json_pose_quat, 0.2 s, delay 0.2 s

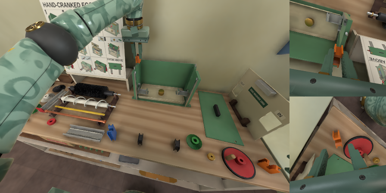R 348 -433 93, 14 16 -98, -76 65 0, 45. L 673 143 260, 12 -1 -99, -1 100 -1, 18. Base. Head 11 45. Camera 197 15 458, 70 13 -71, 19 -98 0
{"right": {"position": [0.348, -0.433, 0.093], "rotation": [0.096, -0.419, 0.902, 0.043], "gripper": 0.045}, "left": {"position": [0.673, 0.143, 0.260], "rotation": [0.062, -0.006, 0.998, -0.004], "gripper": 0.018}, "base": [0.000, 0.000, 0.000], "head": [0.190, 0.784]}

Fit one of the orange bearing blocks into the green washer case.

{"right": {"rotation": [0.097, -0.417, 0.903, 0.042]}, "left": {"position": [0.692, 0.155, 0.250], "rotation": [0.069, 0.002, 0.998, 0.002], "gripper": 0.000}}
